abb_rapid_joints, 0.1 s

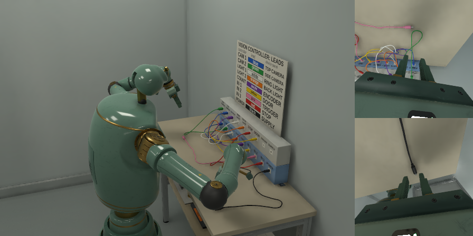R joints 78 68 -74 126 135 -120 -76, 358 -286 858, -27 4 -96, -10 -99 -1, 28. L joints 124 103 -92 128 124 -100 43, 403 435 1003, 41 -11 -90, 24 97 -1, 30. Torso joints 236. Base. Camera -136 -1414 1766, 25 88 -40, 96 -28 -3
T_ROB_R: MoveAbsJ [78.4,67.7,-73.7,125.8,134.5,-119.6,-75.8], vmax, fine, tool0;
T_ROB_R: g_MoveTo 28.2;
T_ROB_L: MoveAbsJ [124.1,102.9,-91.9,127.6,124.5,-100.1,42.8], vmax, fine, tool0;
T_ROB_L: g_MoveTo 30.3;
Set_torso [236.4];
Set_base [0.0,0.0,0.0];

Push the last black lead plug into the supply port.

T_ROB_R: MoveAbsJ [78.0,67.8,-76.5,125.8,130.9,-117.1,-79.4], vmax, fine, tool0;
T_ROB_L: MoveAbsJ [124.1,102.9,-91.8,127.6,124.5,-100.1,42.8], vmax, fine, tool0;
Set_base [-0.1,0.0,0.0];
